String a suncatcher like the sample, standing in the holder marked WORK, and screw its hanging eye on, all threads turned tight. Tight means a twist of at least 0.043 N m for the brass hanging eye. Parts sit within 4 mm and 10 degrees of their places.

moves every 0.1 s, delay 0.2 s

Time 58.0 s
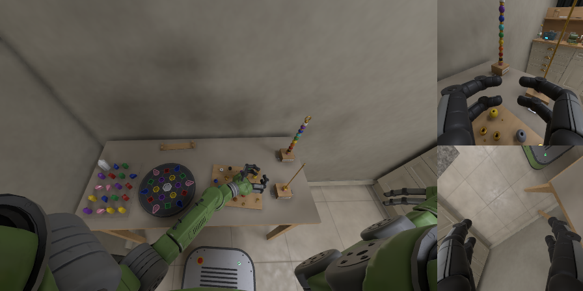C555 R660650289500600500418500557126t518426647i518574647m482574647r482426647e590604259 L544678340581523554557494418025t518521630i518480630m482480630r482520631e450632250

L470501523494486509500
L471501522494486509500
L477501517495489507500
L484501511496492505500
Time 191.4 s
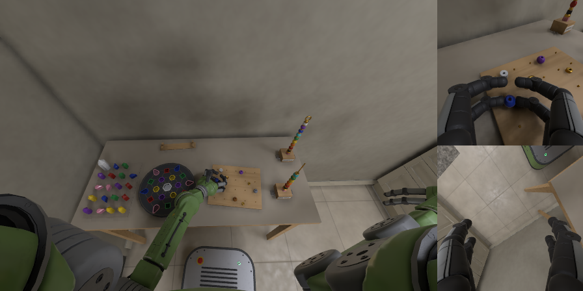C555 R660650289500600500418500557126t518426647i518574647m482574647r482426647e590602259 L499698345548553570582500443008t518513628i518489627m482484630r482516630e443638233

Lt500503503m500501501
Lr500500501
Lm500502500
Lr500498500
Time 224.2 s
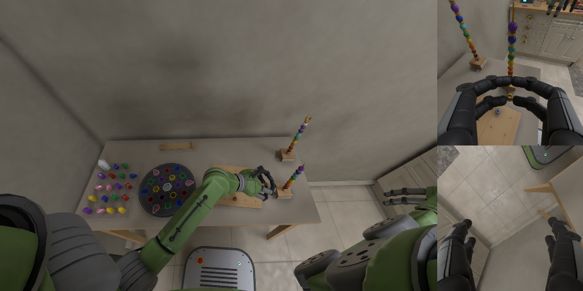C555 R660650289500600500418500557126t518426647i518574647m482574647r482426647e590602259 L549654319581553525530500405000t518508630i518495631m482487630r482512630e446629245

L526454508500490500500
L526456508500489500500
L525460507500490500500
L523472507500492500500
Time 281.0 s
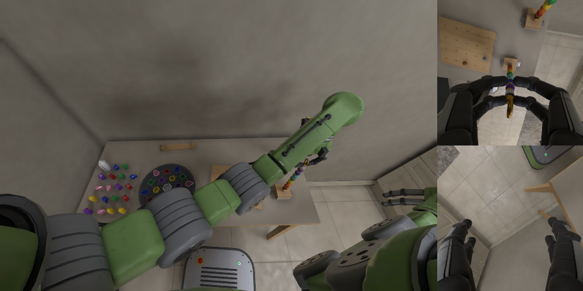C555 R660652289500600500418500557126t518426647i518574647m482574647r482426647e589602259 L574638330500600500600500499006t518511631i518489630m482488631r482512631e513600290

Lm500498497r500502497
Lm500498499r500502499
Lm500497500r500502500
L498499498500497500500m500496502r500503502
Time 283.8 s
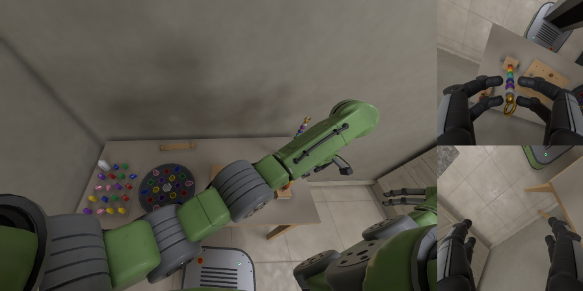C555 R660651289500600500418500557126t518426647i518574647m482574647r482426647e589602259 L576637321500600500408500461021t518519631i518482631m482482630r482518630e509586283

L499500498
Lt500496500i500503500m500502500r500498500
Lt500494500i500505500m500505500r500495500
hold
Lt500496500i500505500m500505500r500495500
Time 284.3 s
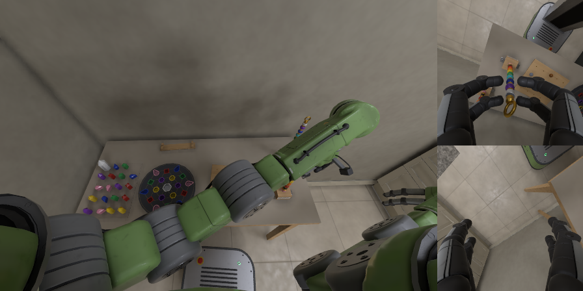C555 R660651289500600500418500557126t518426647i518574647m482574647r482426647e589602259 L576637321500600500408500461016t518516631i518483631m482483630r482517630e509586283

Lt500501500i500501500m500501500r500499500
Lt500500498i500503498m500503498r500497498
Lt500497497i500507496m500507496r500493496
Lt500494495i500511493m500511493r500489493
Lt500495497i500509495m500511494r500489494
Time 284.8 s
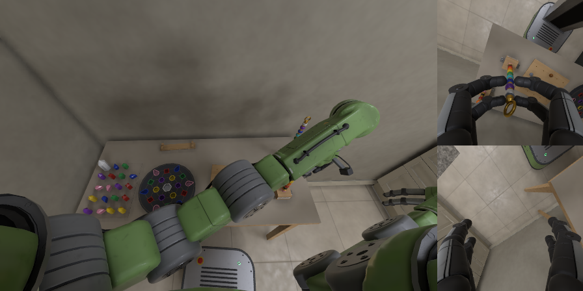C555 R660651289500600500418500557126t518426647i518574647m482574647r482426647e589602259 L576637321500600500408500461010t518513630i518487630m482486631r482514631e509586283

Lt500495498i500507497m500512494r500488494
Lt500497500i500503500
Lt500501502i500498502m500506498r500494498
L498499498501502500500t500504502i500495503m500503499r500497499
L496499498501515500500t500503503i500494504m500502501r500498501
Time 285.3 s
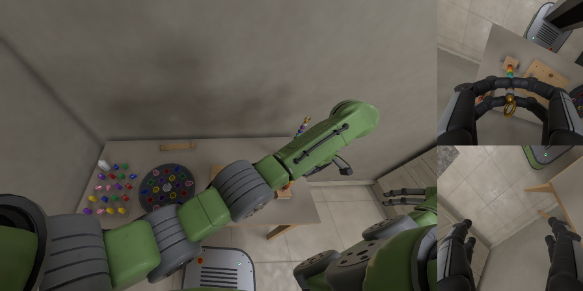C555 R660651289500600500418500557126t518426647i518574647m482574647r482426647e589602259 L576637321500600500408500461000t518508627i518495626m482487630r482513630e509586283

L494499498500531500500
L492499498500543500500m500503500r500497500
L490500499500551500500m500504500
L490500501500554500500m500504499r500496499
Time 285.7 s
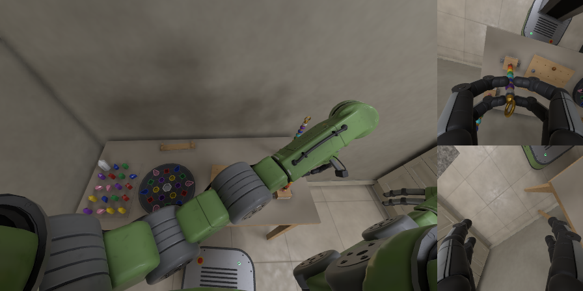C555 R660651289500600500418500557126t518426647i518574647m482574647r482426647e589602259 L575637321500600500401500483005t518511630i518490630m482487631r482513631e508588283

L491500503500555500500m500504499
L492500504500555501500m500504498r500495499
L493500505500555501500m500505498r500495498
L494500506500554500500
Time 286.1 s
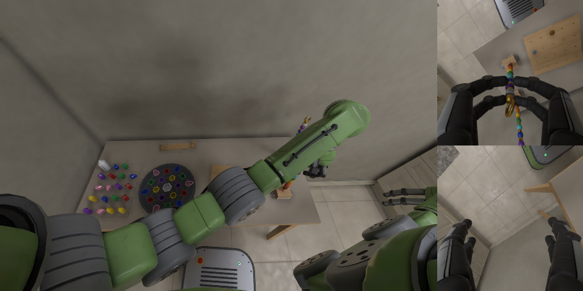C555 R660651289500600500418500557126t518426647i518574647m482574647r482426647e589602259 L571637322501600500425500567006t518511631i518489631m482487632r482513632e507594283

L496500507501554500500r500495498
L498499507501555500500e504501505
L499499506500555501500m500506497r500495497e503496506
L501499506500555501500r500494497
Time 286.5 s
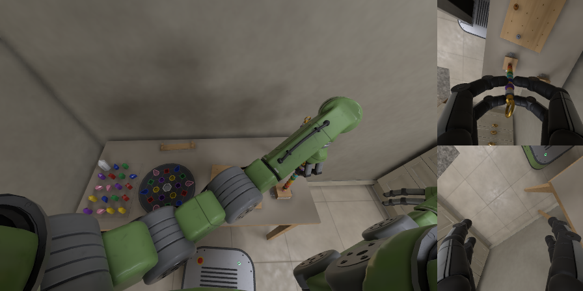C555 R660651289500600500418500557126t518426647i518574647m482574647r482426647e589602259 L570637326501600500498500600006t518511631i518489631m482487632r482512632e507597286

L503500506501555500500
L504499505501554499500m500507497
L504499504500553500500r500494497
L505499502500548500500m500507496
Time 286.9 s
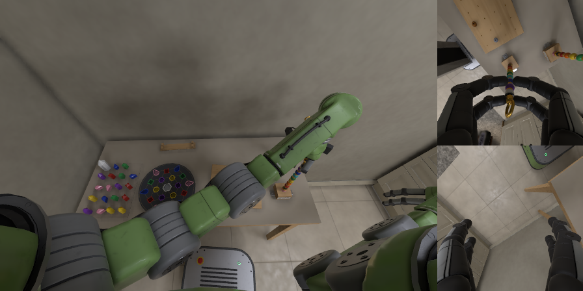C555 R660651289500600500418500557126t518426647i518574647m482574647r482426647e589602259 L571637329500600500572500569006t518511631i518489631m482487631r482512631e509597288

L504499501501538500500t500503500i500497500m500504496r500496497
L502499499501522500500t500507500i500492500m500499497r500502497
Lt500507500m500497497r500503497
L498499498500501499500m500497498r500504498
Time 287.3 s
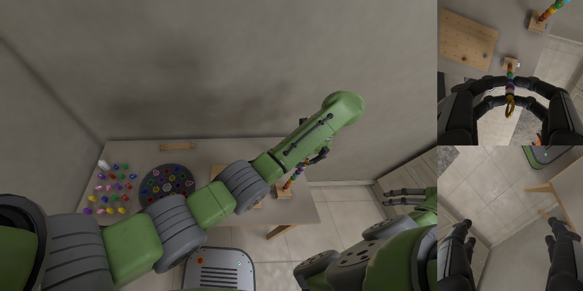C555 R660651289500600500418500557126t518426647i518574647m482574647r482426647e589602259 L573637330500600500599500513008t518513631i518488631m482487631r482513631e511597289

Lm500497499r500504499
Lm500497501r500503501
L498498499500497500500t500501500i500499500m500496502r500503502
L496499498500484500500t500507500i500493500m500491502r500508502
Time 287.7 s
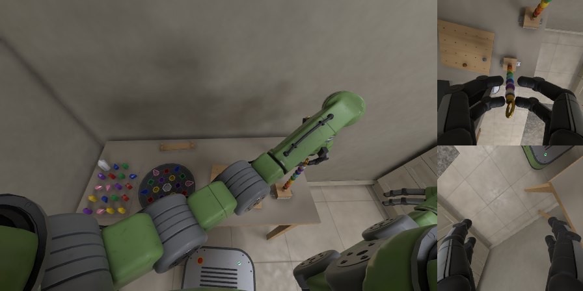C555 R660651289500600500418500557126t518426647i518574647m482574647r482426647e589602259 L573637330500600500600500510021t518518631i518482631m482484628r482517628e511597289

L494499498500470500500t500508500i500492500m500491501r500509501
L492499496500459500500
L492499495500452500500
L492499493500450500500e496500496
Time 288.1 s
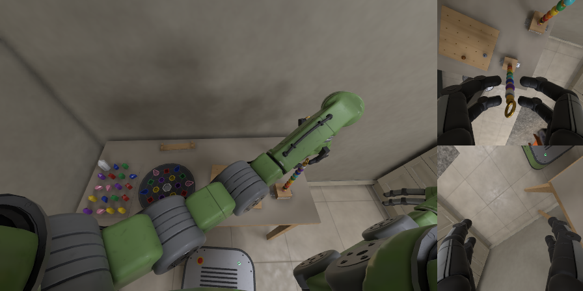C555 R660651289500600500418500557126t518426647i518574647m482574647r482426647e589602259 L572637330500600500592500540033t518525631i518476631m482476630r482524630e509597288

L494499492500450500500
L495498492500450500500
L496496491500450500500
L498493491500450499500
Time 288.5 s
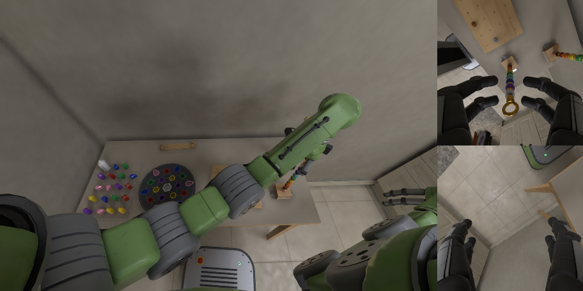C555 R660651289500600500418500557126t518426647i518574647m482574647r482426647e589602259 L570637328500600501548499588037t518527631i518474631m482474630r482527630e508597287

L500491491500450500500
L501490491499450500500
L502490492499451499500
L503493494500455500500e503488498
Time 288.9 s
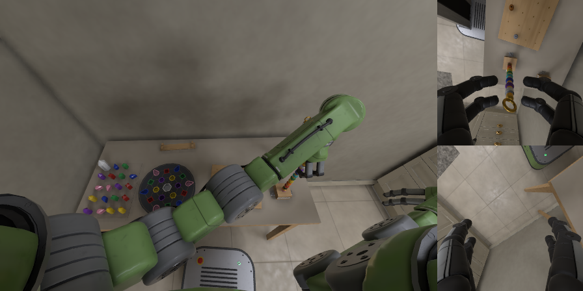C555 R660651289500600500418500557126t518426647i518574647m482574647r482426647e589602259 L570635324500600501475499597037t518527631i518474631m482474630r482527630e506592284

L503496495500463500500
L501498497500478500500
L499499498
hold
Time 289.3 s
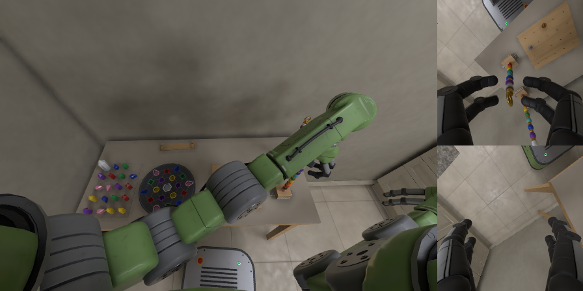C555 R660651289500600500418500557126t518426647i518574647m482574647r482426647e589602259 L571632322500600500421500561037t518527631i518474631m482474630r482527630e506586283

hold
L499499498500496499500
L500499497500491499500
L500499497500488500500
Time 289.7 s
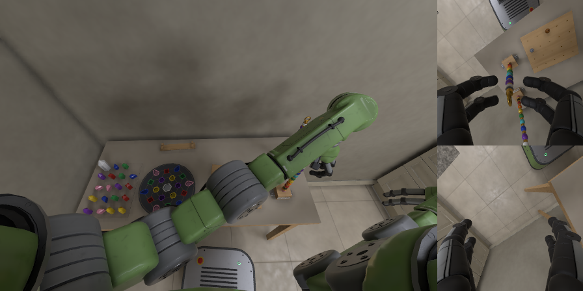C555 R660651289500600500418500557126t518426647i518574647m482574647r482426647e589602259 L571632322500600500416500555037t518527631i518474631m482474630r482527630e506586282

L500499497500486500500
L500499498500488500500
L500499498500492500500t500494500i500503500m500502500r500498500e502500501
L500499498500496500500t500492500i500505500m500505500r500495500
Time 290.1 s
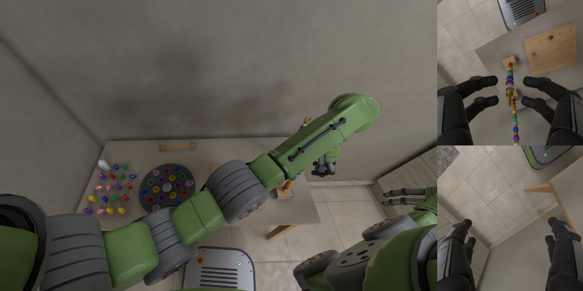C555 R660651289500600500418500557126t518426647i518574647m482574647r482426647e589602259 L572632321500600500409500541037t518527631i518474631m482474630r482527630e506585282

L499499499i500505500
Lt500497500i500505500m500505500r500495500
Li500505500m500505500r500495500
Lt500499500i500505500m500505500r500495500
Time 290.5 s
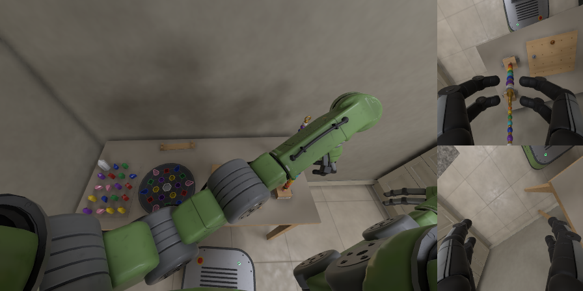C555 R660650289500600500418500557126t518426647i518574647m482574647r482426647e589601259 L572631321500600500406500533026t518519631i518478631m482478630r482523630e507584282

Li500505500m500504500r500495500
Lt500497500i500505500m500504500r500495500
Lt500497500i500505500m500504501r500495501
Lt500496500i500505500m500504501r500495501
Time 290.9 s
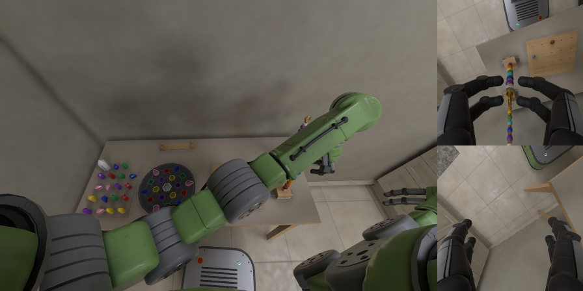C555 R660650289500600500418500557126t518426647i518574647m482574647r482426647e589602259 L572631321500600500406500533019t518518631i518483631m482483630r482517630e507584282

Lt500496500i500505500m500505500r500495500
Lt500496500i500505500m500505500r500494500
Lt500496500i500505500m500505500r500494500
Lt500496500i500505500m500505500r500495500
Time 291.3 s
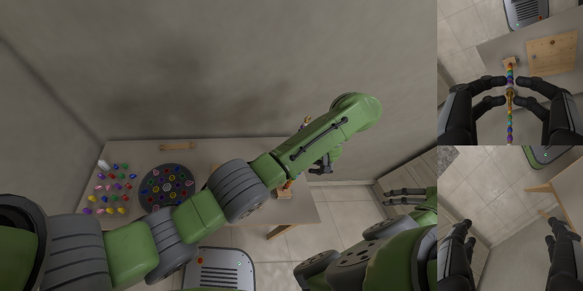C555 R660650289500600500418500557126t518426647i518574647m482574647r482426647e589602259 L572631321500600500406500533009t518514631i518489631m482488631r482512631e507584282

Lt500496500i500505500m500505500r500495500
Lt500495500m500501500r500499500
L498499499500502500500t500495500m500500499r500500499
L496499500500513500500t500500499i500501499m500502498r500497498
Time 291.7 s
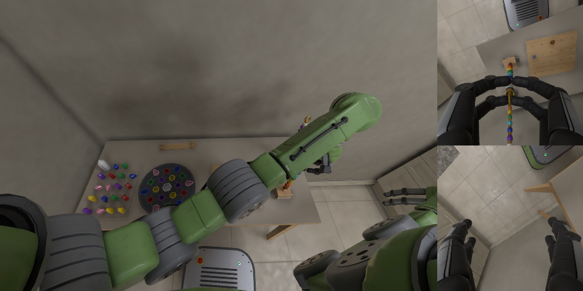C555 R660650289500600500418500557126t518426647i518574647m482574647r482426647e589602259 L572631321500600500406500533000t518509631i518494631m482492632r482507632e507584282

L495499502500525500500t500499498i500504497m500505497r500494497
L494499502500529500500
L495499501500528499500m500505498
L495499502500527500500
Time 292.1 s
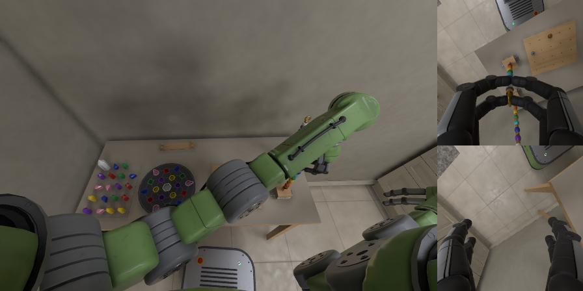C555 R660650289500600500418500557126t518426647i518574647m482574647r482426647e589601259 L571631322500600500417500556000t518508631i518495630m482492631r482507631e506586283

L496499502500525500500
L497498501501516500500
hold
hold
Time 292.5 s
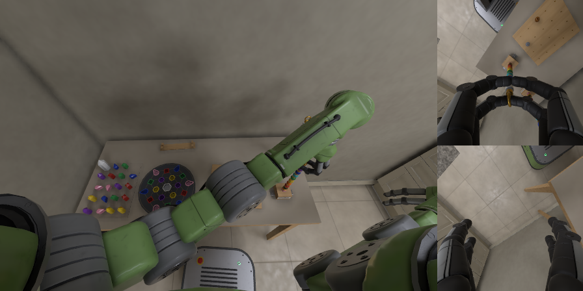C555 R660650289500600500418500557126t518426647i518574647m482574647r482426647e589602259 L570631323500600500444500583000t518508631i518495630m482492631r482506631e506588283

L498499499500507500500
L497499500500515500500
L497498501500518499500
L498499502500519499500
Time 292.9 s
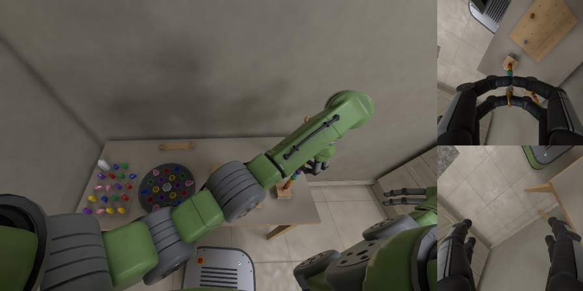C555 R660650289500600500418500557126t518426647i518574647m482574647r482426647e589601259 L570632323500600500452500588000t518508631i518495630m482492631r482506631e506589284

L498499502500519500500
L498498501500518500500
L498498501501518500500
L498499501501518500500
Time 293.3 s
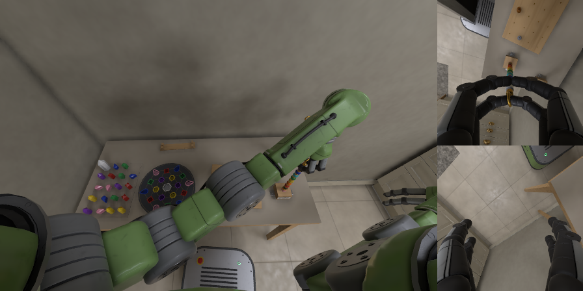C555 R660650289500600500418500557126t518426647i518574647m482574647r482426647e589602259 L570632324500600500475500597000t518508631i518495630m482492631r482506631e506590284

L498498501500516500500
L498498501500514500500e502496502
L499499501500513500500
L499499500500512499500
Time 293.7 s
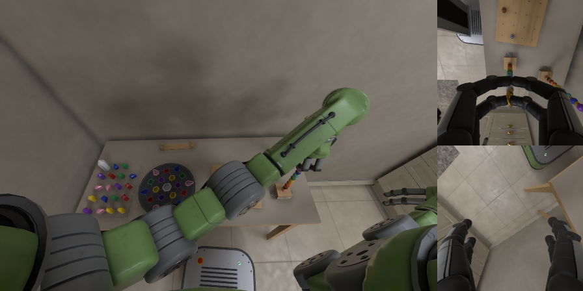C555 R660650289500600500418500557126t518426647i518574647m482574647r482426647e589602259 L569631325500600500501500600000t518508631i518495630m482492631r482506632e506591285

L499499500500508499500t500499499
L498499499500504500500
L498498499501503500500
L499499499501503500500i500502499
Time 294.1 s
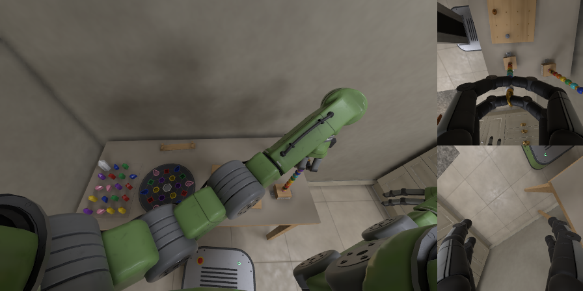C555 R660651289500600500418500557126t518426647i518574647m482574647r482426647e589602259 L570632326500600500518500598000t518508630i518495630m482492631r482506632e507591286

L499499499500503500500
L499498499500504500500
L498498500500506500500
L499499500500508500500
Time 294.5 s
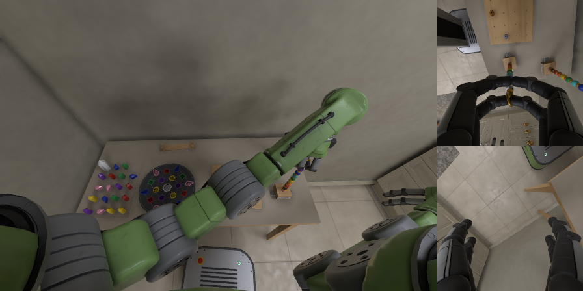C555 R660651289500600500418500557126t518426647i518574647m482574647r482426647e589602259 L570632326500600500522500598000t518508630i518495630m482492631r482507632e507591286

L499499500500509499500
L499498500500510499500
L499498500500510500500
L499498500500509500500e502496501
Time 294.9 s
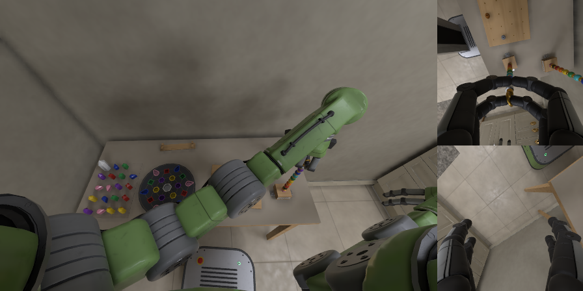C555 R660651289500600500418500557126t518426647i518574647m482574647r482426647e589602259 L570632327500600500534500594000t518508630i518495630m482492631r482507632e507592286

Re502502501 L499499500501509500500
L499499500501509500500e502498501
L499499500500510500500
L499499500500509500500
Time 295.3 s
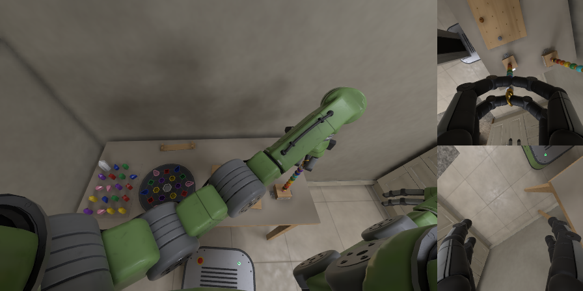C555 R660651289500600500418500557126t518426647i518574647m482574647r482426647e589602259 L570632328500600500547500588000t518508630i518495630m482492631r482507632e507591287

L498499499500506500500
hold
hold
L498499498500500500500
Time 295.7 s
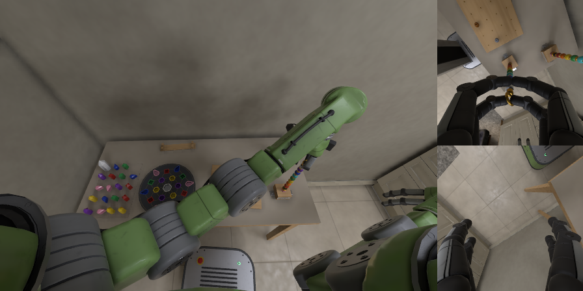C555 R660652289500600500418500557126t518426647i518574647m482574647r482426647e589602259 L570633328500600500555500583000t518508630i518495630m482491631r482508632e508591287

hold
hold
L499499499
hold
L498499498500498500500
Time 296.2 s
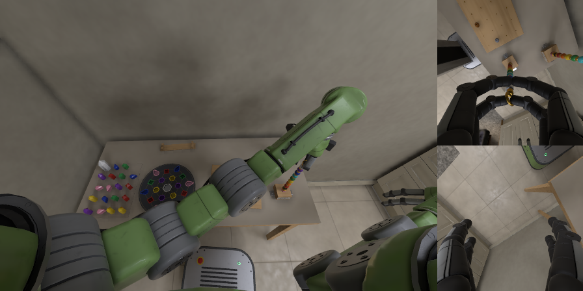C555 R660652289500600500418500557126t518426647i518574647m482574647r482426647e589602259 L570633328500600500555500583000t518508630i518495630m482491631r482508632e508591287

L498499498500491500500
L498499497501485500500
L497499496501483499500
L497499495500483499500
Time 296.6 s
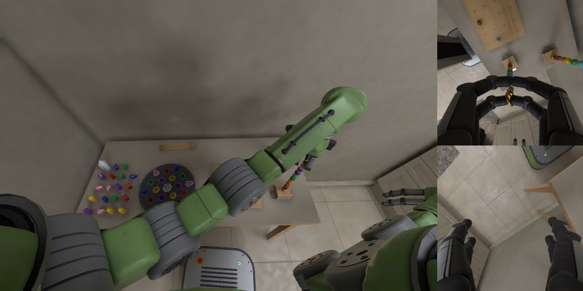C555 R660652289500600500418500557126t518426647i518574647m482574647r482426647e589602259 L570633328500600500544500590000t518508630i518495630m482492631r482507632e507590286

L498498496500484500500
L498498497500488500500t500499499r500496497
L499498498500494500500t500502500i500497500m500500499r500500498
Lt500506500i500491500m500494499r500507498
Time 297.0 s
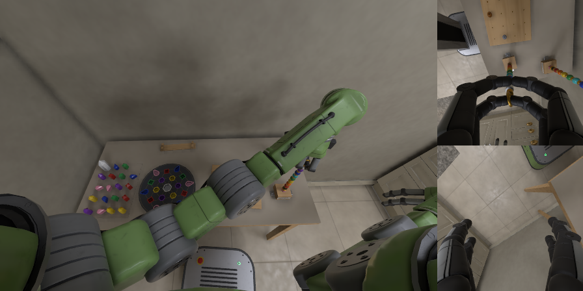C555 R660651289500600500418500557126t518426647i518574647m482574647r482426647e589602259 L569633326500600500522500597000t518508630i518495630m482493631r482506632e506590285

Lt500508501i500488500m500491499r500510499
Lt500506500m500491499r500510499
Lm500494500r500506500
Lm500498501
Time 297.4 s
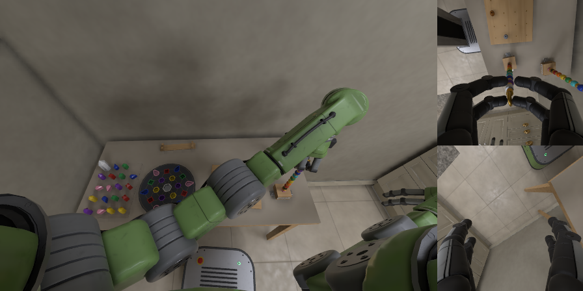C555 R660652289500600500418500557126t518426647i518574647m482574647r482426647e589602259 L570632327500600500521500598014t518516631i518486630m482486630r482514630e506589285

hold
L498497499t500503500i500497500m500497500r500503500
L498489498t500507500i500494500m500494500r500506500
L495483499t500506500
L487484502
